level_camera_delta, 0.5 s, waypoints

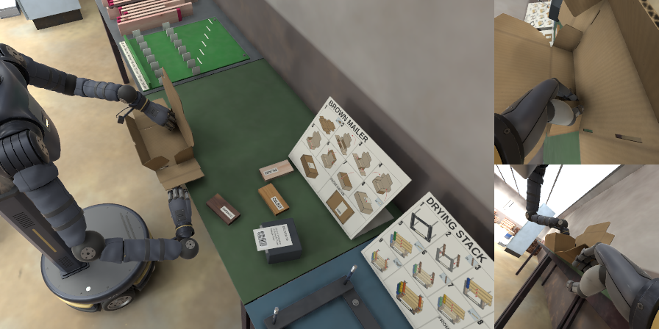R -276 1142 726, -23 52 82, -15 -86 50, 32, tips 15 23 125, 21 70 125, 4 69 125, -12 71 121, -28 73 110. L -336 1113 1079, 35 86 36, -76 4 65, 0, tips 21 -46 121, 20 -57 126, 8 -51 124, -12 -46 119, -23 -47 107. Base. Camera 1933, 0 79 61, 100 0 0

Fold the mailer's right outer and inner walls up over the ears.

R485467551496500499505t500498500i500502501m499504501r500502500l500502500 L498523502500500505500t500467479i499526488m497510494r500500500l496498502 B500500500
